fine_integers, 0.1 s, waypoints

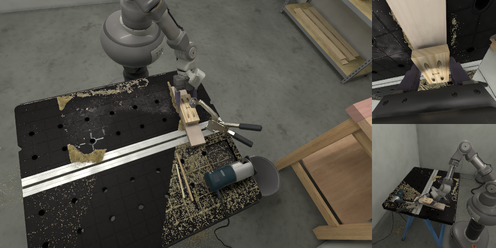R 431 -250 50, 32 -34 -88, 72 69 0, 63. Camera 554 -780 823, -8 48 -87, 89 43 16
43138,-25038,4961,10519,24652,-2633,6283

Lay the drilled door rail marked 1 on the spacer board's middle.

43748,-25700,4372,10505,24626,-2648,5300
